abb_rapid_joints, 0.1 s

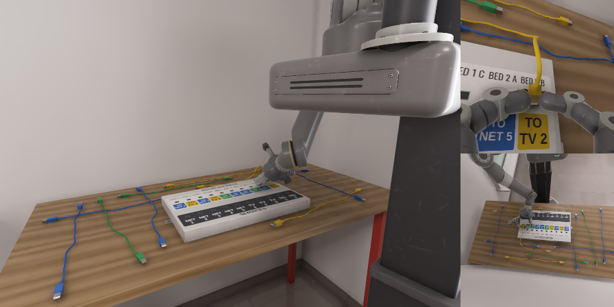R joints 57 85 20 125 18 -94 66, 500 -222 65, 74 -39 -55, -25 -92 31, 7, tips 0 -19 158, 30 126 156, 0 12 160, -30 111 168. Torso joints 972. Base. Camera -185 521 404, 76 -61 -23, -63 -78 -1
MoveAbsJ [56.7,84.8,20.2,125.2,18.1,-94.1,66.2], vmax, fine, tool0;
g_MoveTo 7.4;
Set_thumb [0.0,-18.9,158.2];
Set_index [30.3,125.8,155.5];
Set_middle [0.0,11.8,159.9];
Set_ring [-30.3,110.5,168.5];
Set_torso [972.2];
Set_base [0.0,0.0,0.0];

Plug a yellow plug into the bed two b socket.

MoveAbsJ [58.3,84.1,19.3,124.9,12.5,-90.1,69.7], vmax, fine, tool0;
g_MoveTo 0.0;
Set_thumb [0.0,-1.2,147.0];
Set_index [30.3,126.1,155.3];
Set_middle [0.0,-15.2,140.6];
Set_ring [-30.3,115.9,163.9];
Set_base [0.1,0.0,0.0];
